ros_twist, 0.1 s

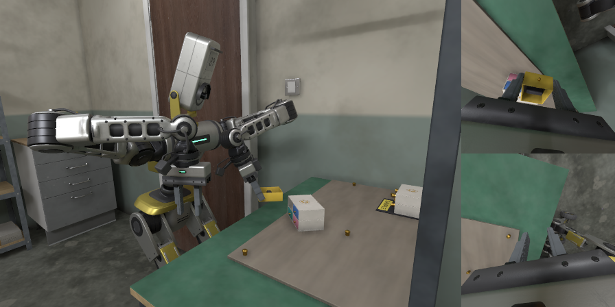R 350 -270 154, 0 0 -100, -89 -45 0, 36. L 362 26 108, 30 29 -91, -68 74 1, 55. Base. Camera 844 -687 434, -63 75 -21, 77 64 -3

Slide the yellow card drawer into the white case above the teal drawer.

right_twist: {linear: {x: 0.000, y: 0.000, z: 0.000}, angular: {x: 0.00, y: 0.00, z: 0.00}}
right_gripper: {position: 0.036}
left_twist: {linear: {x: 0.004, y: 0.003, z: -0.013}, angular: {x: 0.00, y: 0.00, z: 0.00}}
left_gripper: {position: 0.052}
cmd_vel: {linear: {x: 0.000, y: 0.000}, angular: {z: 0.00}}
